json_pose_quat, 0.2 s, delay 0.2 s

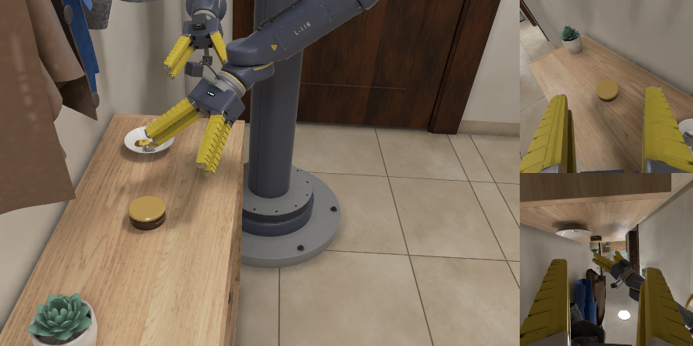R 392 -70 124, 89 32 -32, -28 94 17, 110. L 694 27 108, 79 -30 -53, -36 -93 0, 110. Camera 1368 413 653, -76 -25 -60, -34 94 4
{"right": {"position": [0.392, -0.070, 0.124], "rotation": [0.564, -0.068, 0.809, 0.152], "gripper": 0.110}, "left": {"position": [0.694, 0.027, 0.108], "rotation": [0.087, 0.861, -0.158, 0.476], "gripper": 0.110}}

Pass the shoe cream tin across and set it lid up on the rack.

{"right": {"rotation": [0.563, -0.067, 0.809, 0.151]}, "left": {"position": [0.690, 0.029, 0.113], "rotation": [0.088, 0.860, -0.159, 0.477]}}
